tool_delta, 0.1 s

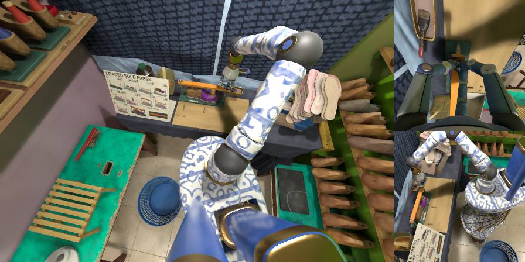R 188 638 592, 0 100 0, -58 0 -82, 8, tips 0 -15 145, 9 3 142, -1 11 140. Base. Head -15 66. Camera 1570, 0 91 41, 100 0 0

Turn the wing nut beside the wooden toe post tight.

R497499500500500526492t501520489i481494488m502478492 B500500500 E500500
